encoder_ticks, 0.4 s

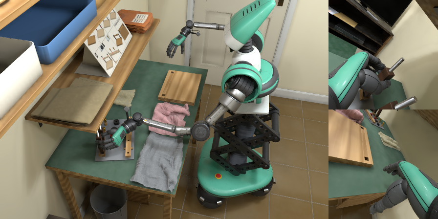R joints 32 74 -23 86 118 -65 -67, 509 -385 86, 10 16 -98, 50 84 18, 96, tips 15 -12 123, 21 104 125, 4 107 125, -12 107 121, -28 104 102. L joints 42 31 -14 69 -39 -58 156, 700 536 125, 92 29 -25, 29 -96 -2, 18, tips 16 -28 124, 21 -61 126, 4 -60 125, -13 -59 122, -27 -55 109. Torso joints 197. Base. Camera 133 1469 1286, 18 -72 -67, -97 -25 0
2410,2887,1791,3031,3387,1312,1286,96,15,-12,123,21,104,125,4,107,125,-12,107,121,-28,104,102,2521,2402,1887,2834,1603,1387,3824,18,16,-28,124,21,-61,126,4,-60,125,-13,-59,122,-27,-55,109,197,0,0,2048

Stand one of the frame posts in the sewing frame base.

2410,2887,1791,3031,3387,1312,1285,96,15,-12,123,21,106,124,4,107,125,-12,107,121,-29,104,102,2522,2406,1896,2856,1618,1376,3800,3,19,-63,109,20,-39,117,5,-52,121,-12,-52,120,-27,-55,109,197,0,0,2048
